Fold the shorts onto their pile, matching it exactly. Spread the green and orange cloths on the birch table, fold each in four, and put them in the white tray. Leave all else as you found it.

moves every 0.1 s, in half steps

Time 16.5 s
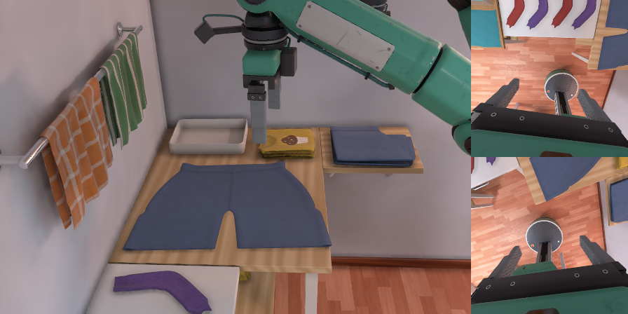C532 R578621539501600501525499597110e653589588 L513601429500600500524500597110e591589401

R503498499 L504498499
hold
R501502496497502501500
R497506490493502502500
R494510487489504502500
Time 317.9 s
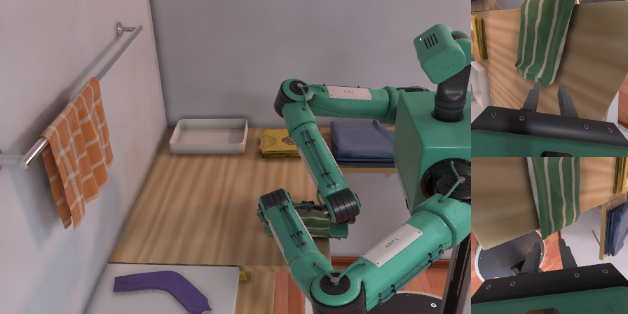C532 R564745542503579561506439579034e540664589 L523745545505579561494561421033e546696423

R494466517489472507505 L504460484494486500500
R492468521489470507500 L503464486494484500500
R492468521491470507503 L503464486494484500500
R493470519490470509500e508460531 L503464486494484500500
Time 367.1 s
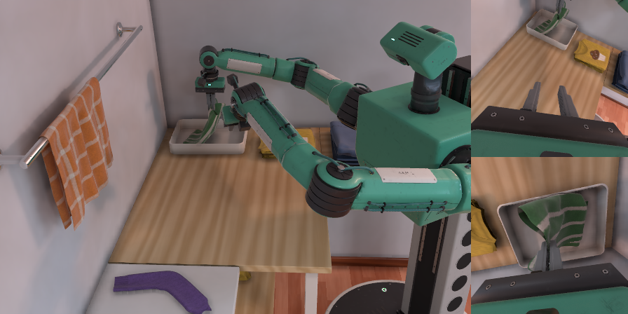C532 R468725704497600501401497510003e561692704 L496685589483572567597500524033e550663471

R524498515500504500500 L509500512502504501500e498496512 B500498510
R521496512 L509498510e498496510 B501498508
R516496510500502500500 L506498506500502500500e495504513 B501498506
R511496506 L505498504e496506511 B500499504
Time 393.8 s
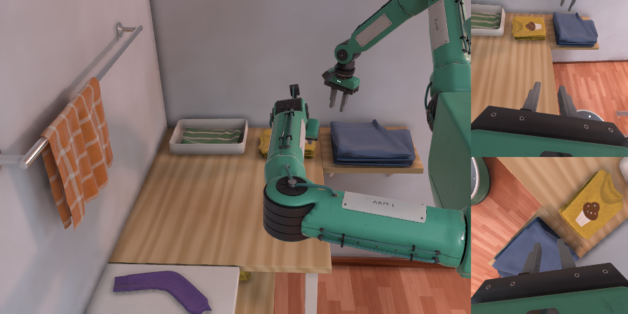C532 R585708659489599509423486563031e643592609 L543685563522572566595500468033e524647435

hold
hold
hold
hold
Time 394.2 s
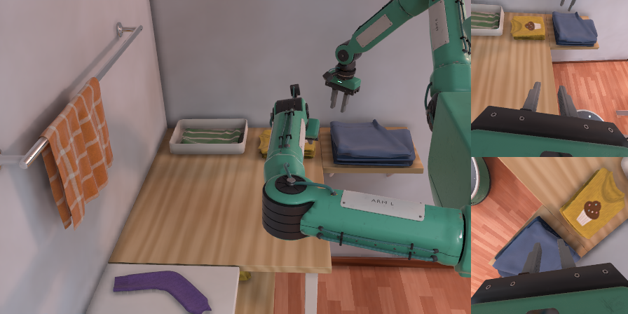C532 R585708659489599508423486563031e644592608 L543686564522572566595500468033e523647434

hold
L484494467500494513500
L469494440499488527500
L460490424500484534500
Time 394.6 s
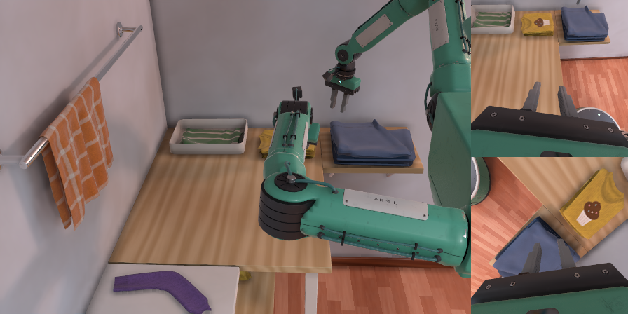C532 R585708659489599509423486563031e643591608 L539685556509574566596512473033e522641428

L460490422500484534500e498428435
L460490422498484533500
L460490424497486533500
L459490425497486531500
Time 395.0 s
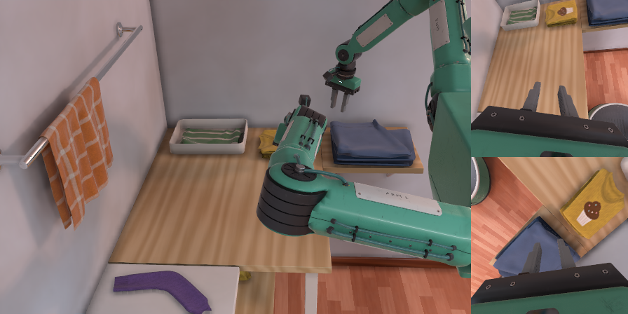C532 R585708659489599509423486563031e644591608 L530683540484574565592535484033e522628414

L458490423499484532500
L458490421498484533500e506470447
L458488421498484533500e508472450
L460486424498484533500
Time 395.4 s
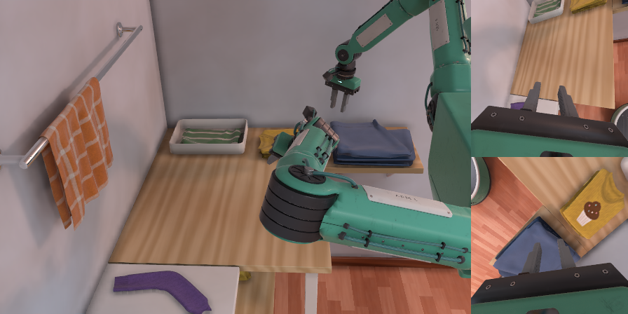C532 R585708659489599509423486563031e643591608 L520681524459568562583556493033e524621402

L460486424498484533500
L460486424498484533500
L460486422498484533497
L461486420498484533500e508496456
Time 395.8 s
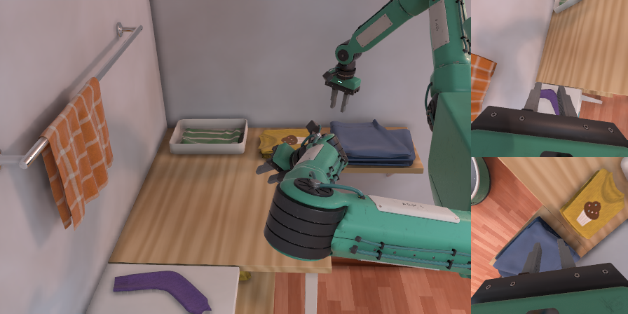C532 R585708659489599509423486563031e643592608 L512678508438556555567574501030e525620392

L461486420498484533500e509496458
L462484422498484533500e508498460
L461484426499484532500e506506460
L453486442500486530500e503510474
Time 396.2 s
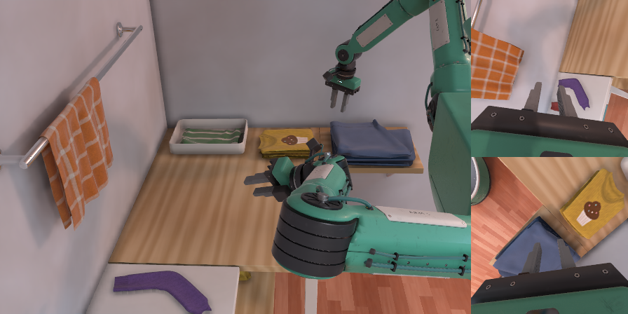C532 R585708659489599509423486563031e643592608 L503675492421539547548588507030e527620382

L444490461500486530500e498512489
L441490470499486527500
L442490472499486527500
L443488471499488527500
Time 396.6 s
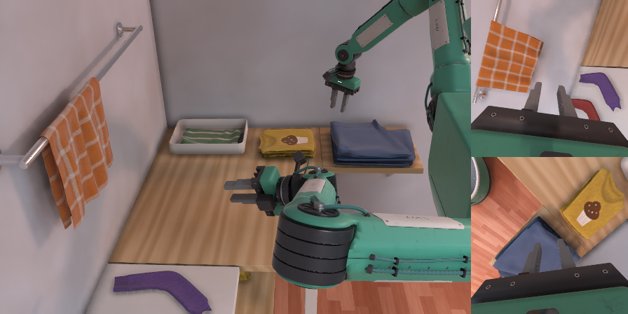C532 R585708659489599509423486563031e643592608 L490674486411523538528596509030e526623380

L443486469501488528500e496514501
L443486469501486528500e494512504
L444488471499486527500e493514508
L444488471499488527500e495514509
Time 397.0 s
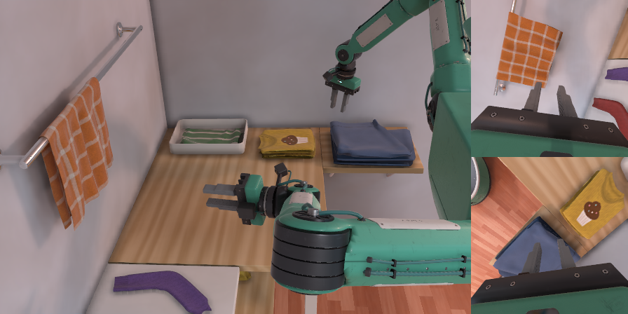C532 R585708659489599509423486563031e643592608 L477671480405504530508599510030e525626380

L444488471499488527500
L445486469501486528500
L445486469501486528500
L445488469499488525500e493518512
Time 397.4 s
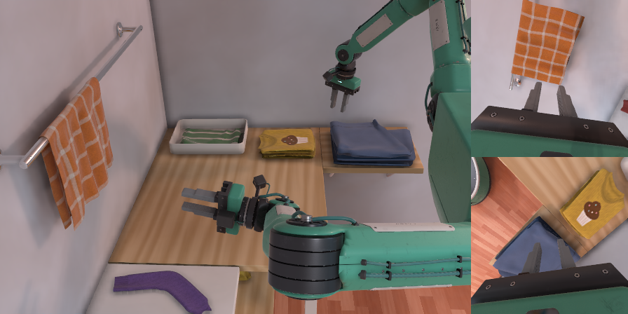C532 R585708659489599509423486563031e644592608 L465669474403485521487599509030e524630381

L447488470499488525500e493518514
L447488470501488528500e491520518
L447488470501488528500e490538509
L447486470499488527500e491552501
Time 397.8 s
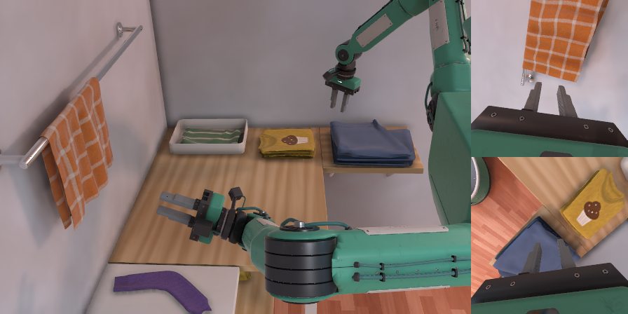C532 R585708659489599509423486563031e643591608 L453667469407466513467594507030e523634383

L451490470499486525500e492540510
L471492481e495520515
R503498499 L494496494500498506500
hold
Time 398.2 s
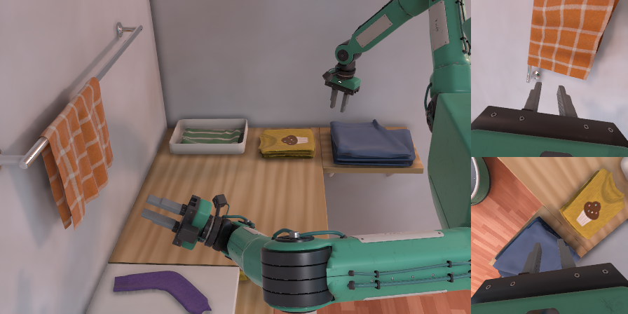C532 R585708659489599509423486563031e644592608 L448666466410457509458590504030e522639384

L503498497
hold
Re512512509
Re529522515
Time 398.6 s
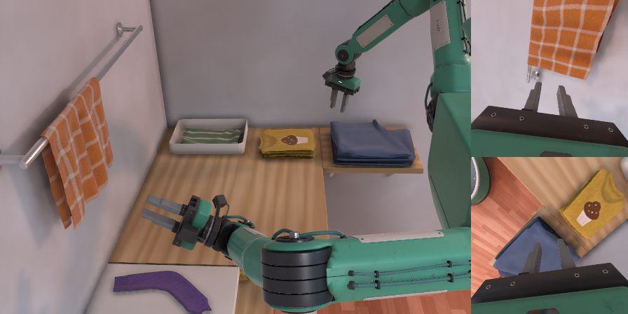C532 R585708659489599509423486563031e645593609 L448666466410458509458591504030e522639384

Re536530517
Re537532516
Re535536515
Re535538515
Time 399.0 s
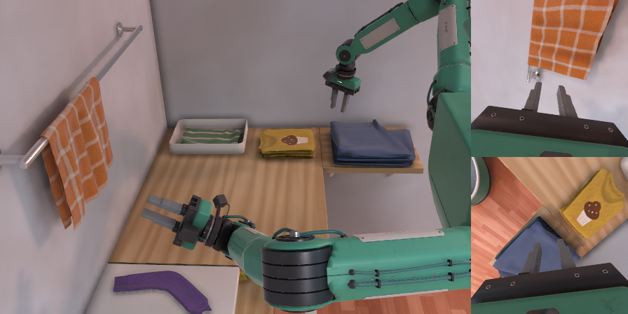C532 R585708659489599508423486563031e653599611 L448666466410457509458591504030e522639385

Re535540515
Re533540514
R503496499e531542513
R489494494503498503500e523538513
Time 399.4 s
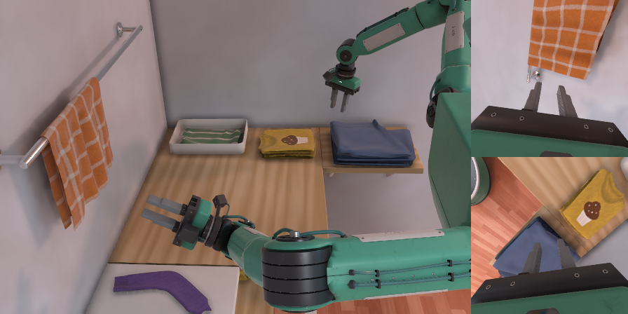C532 R585708659489599509423486563031e661607614 L448666466410457509458590504030e522639384

R454488481509496512500e507526511
R420482469511492521500
R404478461515490524500
R401478462516490527500
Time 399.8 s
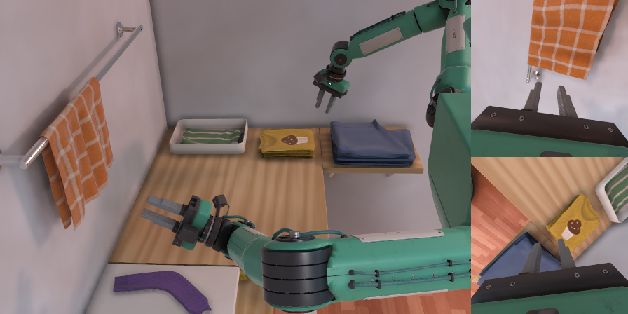C532 R568705653474595516423470556031e661610616 L448666465410458509458591504030e522639384

R401478462516490527500
R403478463516490527500
R406478461516490527500
R405476463516490527500
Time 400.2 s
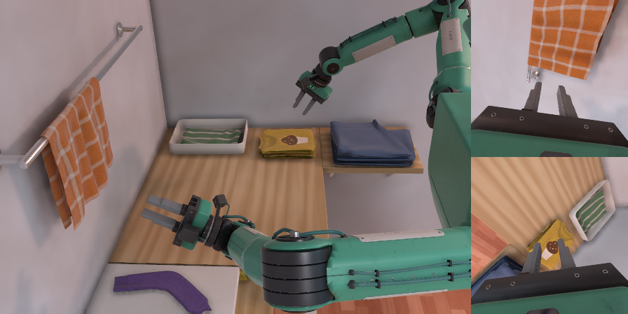C532 R547701645455586524427449546031e657615619 L448666466410458509458591504030e522639385

R404476461516488527500
R404476461516490527500
R404476461516490527500
R403474463516490527500
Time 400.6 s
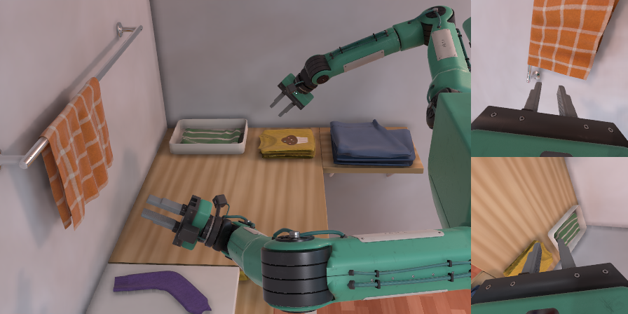C532 R526696637438573528435432534031e650627624 L448666466410458509458591504030e522639385

R406474461516490527500
R406474461516490527500
R406474461516490527500
R413474453514490526500
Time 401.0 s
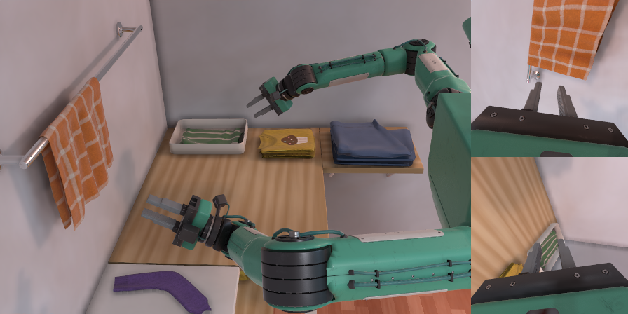C532 R505691629423557530447418521031e641652629 L448666466410458509458591504030e522639385

R429474432511492528500e448630492
R447474413509494529500
R456474405507494528500
R456474405507492528500
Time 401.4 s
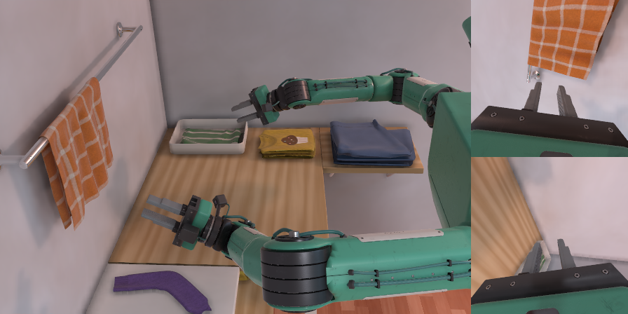C532 R493686611412539528464408514031e630675626 L448666465410457509458591504030e522639384

R454476404507492528500
R455476403508494526500
R456474405508494526500
R456474403507494528500
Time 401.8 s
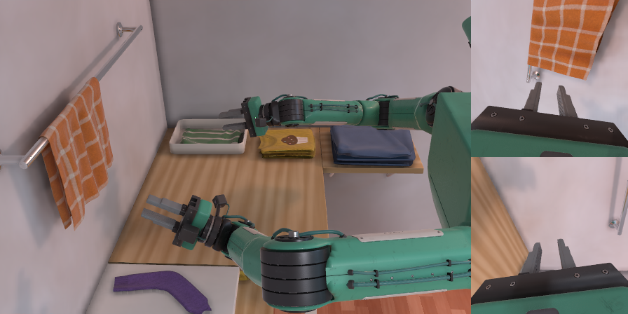C532 R483681592405520525482402508031e617694618 L448666466410458509458591504030e522639385

R456474403505494527500
R456474403505492527500
R458474406507492528500
R458476404508494526500
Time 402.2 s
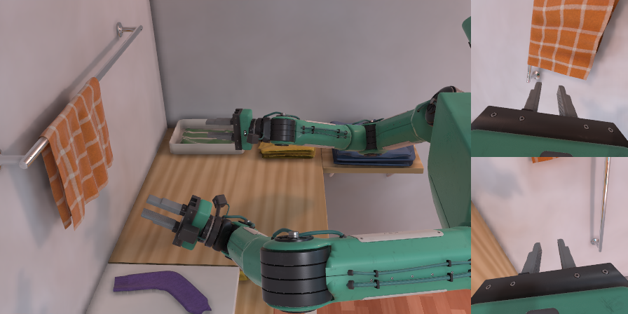C532 R474677572402500521501400503031e604710605 L448666466410458509458591504030e522639385

R459474402508494526500
R458472404507494528500
R458474404507492528500
R460474405506492525500
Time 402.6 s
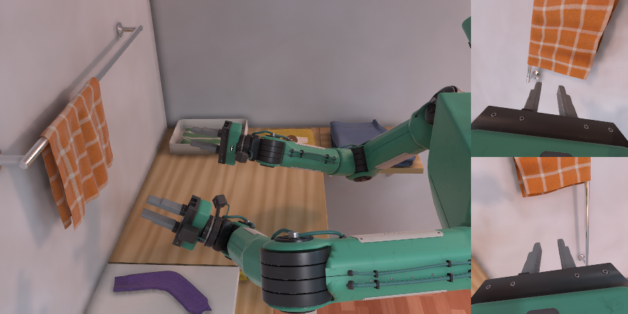C532 R464671552403480516520402499031e592721587 L448666465410458509458591504030e522639385

R461474403506494525500
R461476403507494528500
R460476405507494528500e453530396
R467478416506494524500e460520407
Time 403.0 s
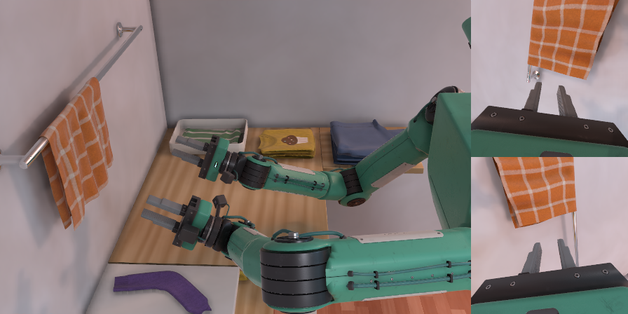C532 R455667531408461510539408496031e581729566 L448666465410458509458591504030e522639385

R482486451503496514500
R497494484
hold
hold
